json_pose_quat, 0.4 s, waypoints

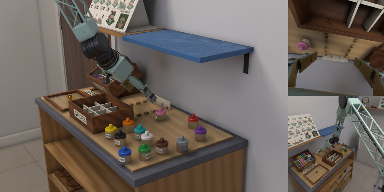R 930 -322 908, 66 11 -75, -8 99 7, 157. Base. Camera 58 -1771 1480, 49 81 -33, 85 -53 -4
{"arm": {"position": [0.930, -0.322, 0.908], "rotation": [0.354, -0.027, 0.934, 0.047], "gripper": 0.157}, "base": [0.000, 0.000, 0.000]}

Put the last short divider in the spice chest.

{"arm": {"position": [1.008, -0.307, 0.882], "rotation": [0.406, -0.002, 0.914, 0.002], "gripper": 0.176}}
